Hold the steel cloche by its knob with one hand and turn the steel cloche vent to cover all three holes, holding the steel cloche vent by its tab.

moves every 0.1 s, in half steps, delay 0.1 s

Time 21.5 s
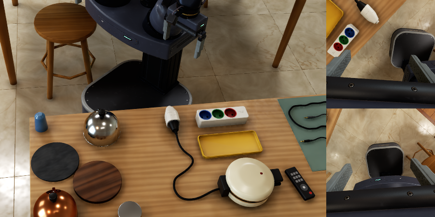C548 R447710548500600500422500563110e443660626 L540724512500600500423500563110e569655584

R499498503 L499498503
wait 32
R507518493492496503460 L490504495498502501460
R514538481485490502460 L476510484496506505460
R521558470476484503460 L461516475495508508460
R526570462470480505500 L452520469492510510500
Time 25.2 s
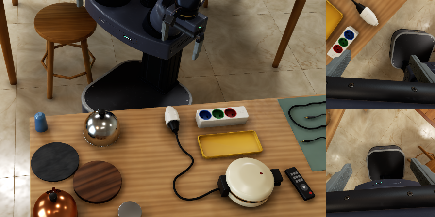C548 R449714546499600495421502561110e443659627 L538725510499600499424499565110e568655583

R530576457468476506500 L447524465492512510460
R532574456468476506460 L450522465492512510462
R532574456467478507460 L449522464492512510500
R532572456467478507460 L447524465490512511500
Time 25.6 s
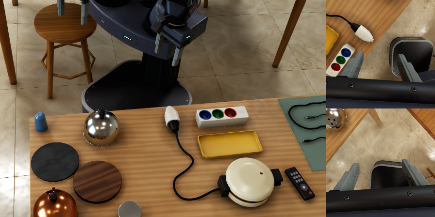C548 R454729537498597475412510546072e442659628 L528730503492600495429498571056e565655576

R530568457468478506471 L448524467490512511500
R528568459467476504500 L448524467493512511500
R528564459465476505500 L448524467493512511500
R528560459467478507500 L449526468490512511500
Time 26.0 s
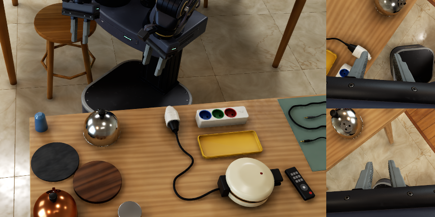C548 R461744528499588453405515529028e443660625 L517735495484598491436497577046e562657568

R528558459467478507500 L449526468490514511500
R528554459467478504500 L449528468491514513500
R527550460467478504500 L450528470491514513500
R528548461468476506500 L449530471490514514500
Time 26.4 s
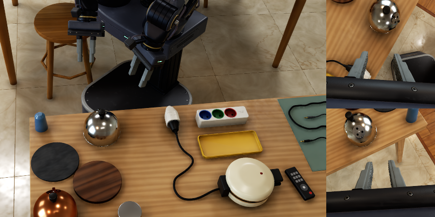C548 R466756519505575434402515510028e450662617 L507741488475596487444496583046e558659560

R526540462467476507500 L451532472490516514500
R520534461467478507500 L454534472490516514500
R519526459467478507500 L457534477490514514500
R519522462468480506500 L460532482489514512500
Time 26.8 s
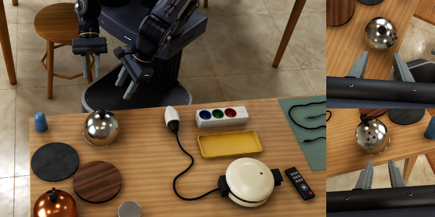C548 R472765510514559421401511490028e475669605 L496748482465592485454497589046e555662552

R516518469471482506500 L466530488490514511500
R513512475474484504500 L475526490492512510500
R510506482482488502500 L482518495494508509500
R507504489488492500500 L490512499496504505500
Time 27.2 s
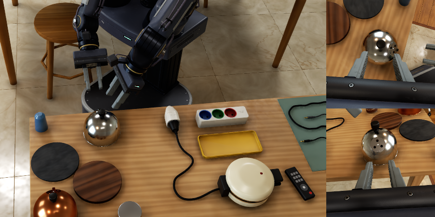C548 R475769503523543413403503476028e482680596 L490755478456588483462499593046e554666546

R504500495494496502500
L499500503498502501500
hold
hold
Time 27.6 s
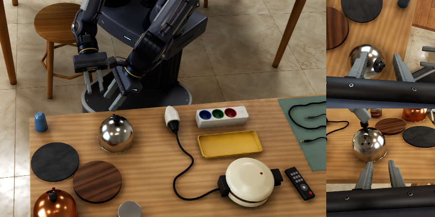C548 R476770501526539412404501472028e482683593 L488757478453587482465500594046e554667545

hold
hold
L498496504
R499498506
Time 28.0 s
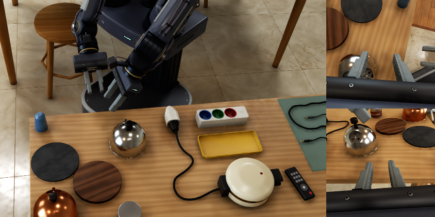C548 R476770501526539412404501472028e482683593 L488757478453587482465500594046e554667545

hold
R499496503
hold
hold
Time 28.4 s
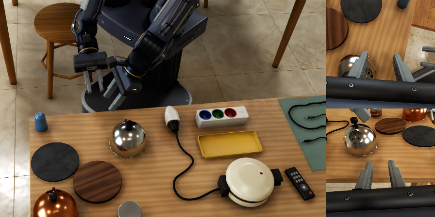C548 R476770502526539412404501472028e482683593 L488756478453587482465500594046e554667545

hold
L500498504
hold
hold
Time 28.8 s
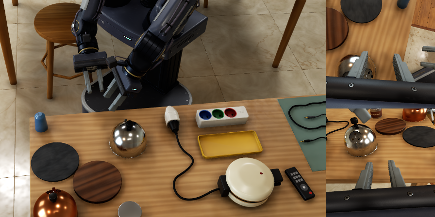C548 R476770501526539412404501472028e482683593 L488756478453587482465500594046e554667545

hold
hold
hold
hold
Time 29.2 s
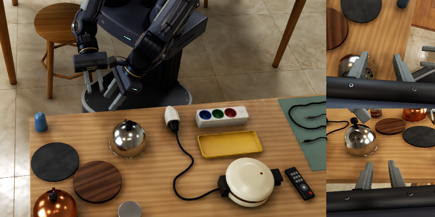C548 R476770501526539412404501472028e482683593 L488756478453587482465500594046e554667545

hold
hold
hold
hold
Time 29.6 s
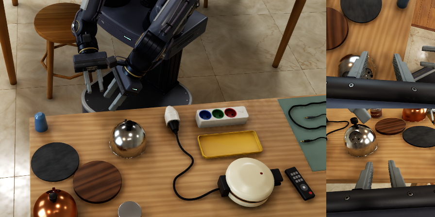C548 R476770501526539412404501472028e482683593 L488756478453587482465500594046e554667545

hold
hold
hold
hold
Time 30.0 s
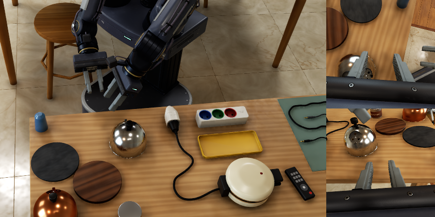C548 R476770501526539412404501472028e482683593 L488756478453587482465500594046e554667545

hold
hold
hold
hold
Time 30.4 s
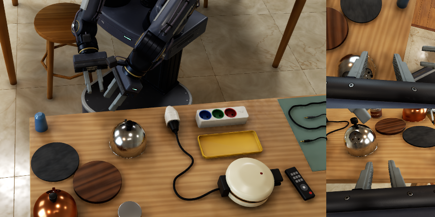C548 R476770501526539412404501472028e482683593 L488756478453587482465500594046e554667545

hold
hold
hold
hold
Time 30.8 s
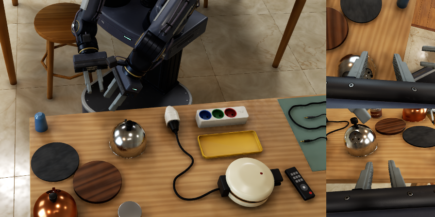C548 R476770501526539412404501472028e482683593 L488756478453587482465500594046e554667545

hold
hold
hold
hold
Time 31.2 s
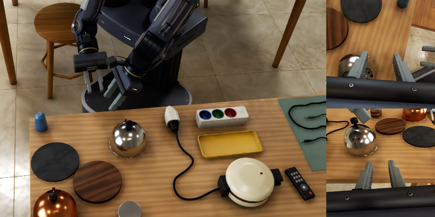C548 R476770501526539412404501472028e482683593 L488756478453587482465500594046e554667545

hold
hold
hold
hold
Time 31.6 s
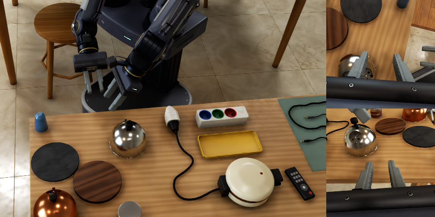C548 R476770501526539412404501472028e482683593 L488756478453587482465500594046e554667545

R503500501 L503496501
R517500494 L516488495
R535502485e528512499 L532480487
R552502477 L551480480500500500500
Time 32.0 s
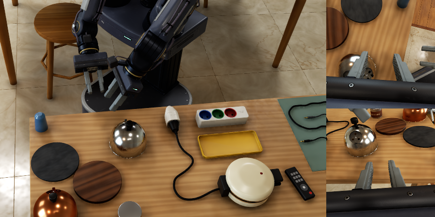C548 R477770501526539412404501472028e482683593 L489756477453587482465500594046e555667545

R566504470498502501500 L566488473
R567504465 L567506472
R565506464498502501500 L561524469
R555508463498502501500 L538540474
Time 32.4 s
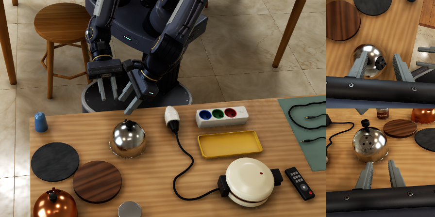C548 R490771494525539411404501473028e490687593 L501754472453587482465500594046e559668546

R545510467e535534492 L515548479500498500500
R531508471e524528492 L495542489
R520506476500502500500 L490530492500500500500
R511504484 L491520496
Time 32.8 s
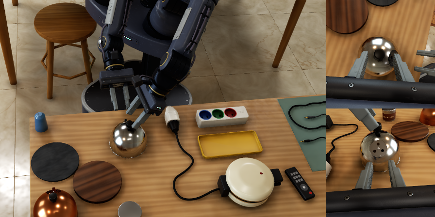C548 R499773487524538411403500474028e497693591 L506763467453587482464500593046e560672540

R505504490 L493512500
L495504503
hold
hold
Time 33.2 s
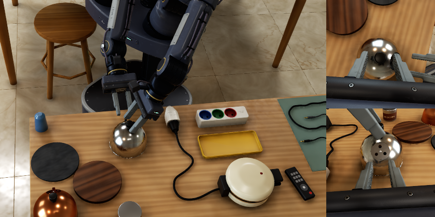C548 R501775484524539411403500475028e497696590 L504766466453587483465500594046e559674538

hold
hold
hold
hold
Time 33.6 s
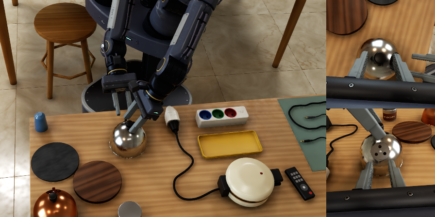C548 R501774484524539411403500475028e497696590 L504766466453587483465500594046e559674538

hold
R501498502
hold
hold
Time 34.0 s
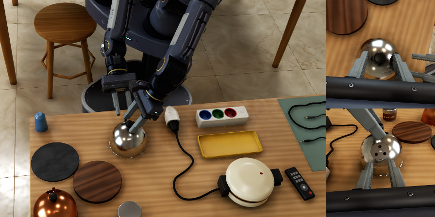C548 R501774484524538411403500475028e497696590 L504766466453587483465500594046e559674538

hold
hold
hold
hold
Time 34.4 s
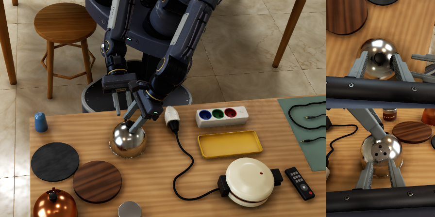C548 R501774484524538411403500475028e497696590 L504766466453587483465500594046e559674538

hold
R501500494 L500498500500500500460
R503504486 L500498500500500500460
R504508483 L501498502500500500460
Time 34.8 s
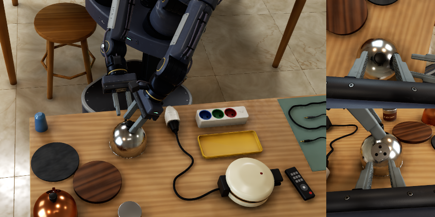C548 R501774483524538411403500475028e497696590 L504766466453587483465500594046e559674537

R505506485
R502504489 L499498503
R501500494 L499498503500500500464
R501500497
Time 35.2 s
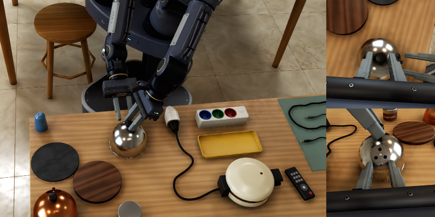C548 R502776479524539411403500475028e496699588 L505766466453587483465499594022e559674537

hold
R499498503
hold
hold
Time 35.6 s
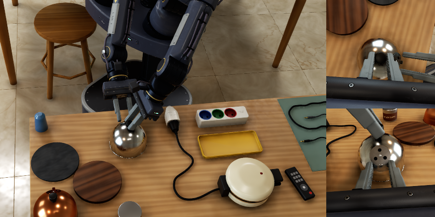C548 R502776479524539411403500475028e496700588 L505766466453587483465500594021e559674537

hold
hold
hold
hold
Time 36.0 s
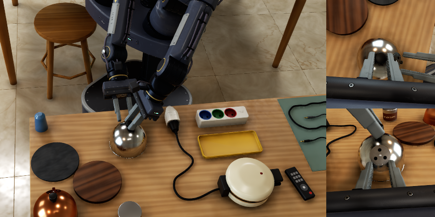C548 R502776479524539411403500475028e496699588 L505766466453587483465499594021e559674537

hold
hold
hold
hold
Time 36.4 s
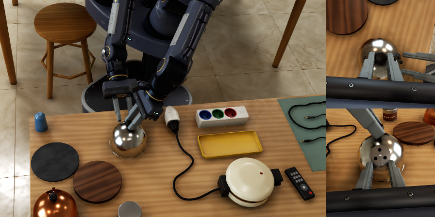C548 R502776479524538411403500475028e496699588 L505766466453587483465499594021e559674537

R499498503500500500472
hold
hold
hold
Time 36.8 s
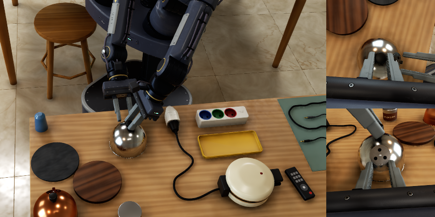C548 R502776479524539411403500475023e496699588 L505766466453587483465499594021e559674537

hold
hold
R499498503499498503500
R498498501498490508500
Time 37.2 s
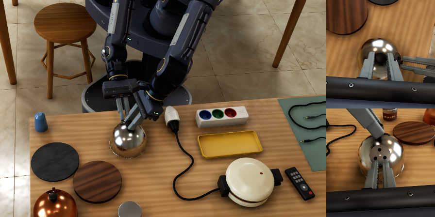C548 R502776479524539411403500475008e496699588 L505766466453587483465499594021e559674537

R497498502495484515500
R496498500494478520500
R496498500493474523500
R494498499493474523500
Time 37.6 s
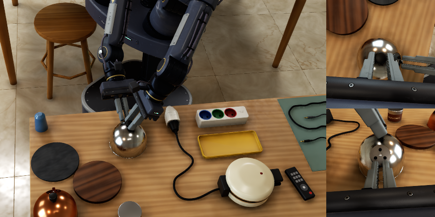C548 R501776479529539413407491465008e493699586 L505766466453587483464499593021e559674537

R494496499493474523500
R494496499493474523500e485508491
R494496499493474523500 L499498503
R494496499493474523500
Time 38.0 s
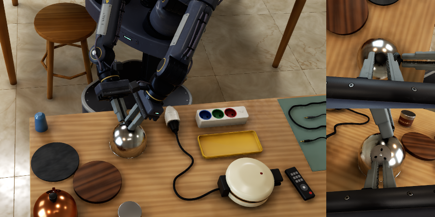C548 R500776478539541418419474448008e488700584 L505766466453587483464500593021e559674537

R494496499493474523500
R493494497493474523500
R495494496493474523500
R496494498493474523500
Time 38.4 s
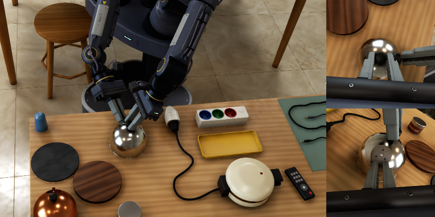C548 R499776478547545424436459435008e485701583 L504766466453587482464499593021e559674537

R496494498493474523500
R496494498492476521500
R498492497492476521500
R498492497493478519500
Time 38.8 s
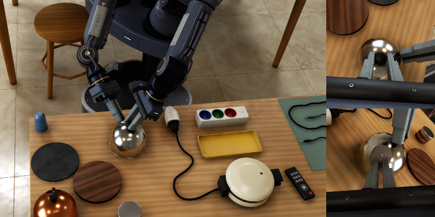C548 R499776477553551432457447427007e484704581 L504766466453586482464500593021e559674537

R498494497495482515500
hold
R500494500497498502500
hold
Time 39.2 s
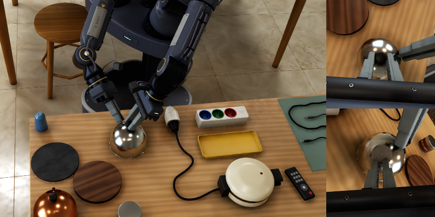C548 R498775476556555438473441424007e483706580 L505766466453587482464500593021e559674537

hold
hold
hold
hold
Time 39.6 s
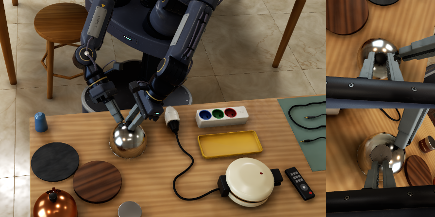C548 R498775476556555438474440424007e483706580 L505766466453587482464500593021e559674537

hold
hold
hold
R500496500499502498521 L500498504500500500529
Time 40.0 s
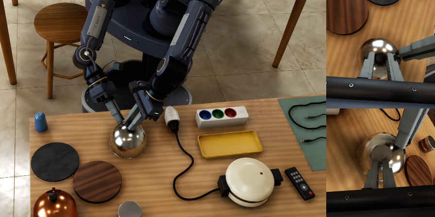C548 R498775476556555438474440424008e483706580 L505766466453587482464500593021e559674537

hold
hold
hold
R499498503
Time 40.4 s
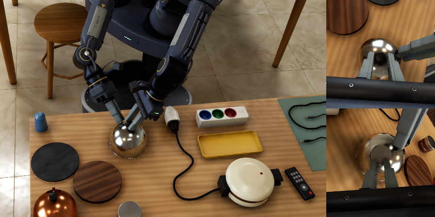C548 R498775476556554437473440424020e483706580 L505766466453587482464500593031e559674537

L498498501
hold
R495494508 L502492503
R489486516 L509480506
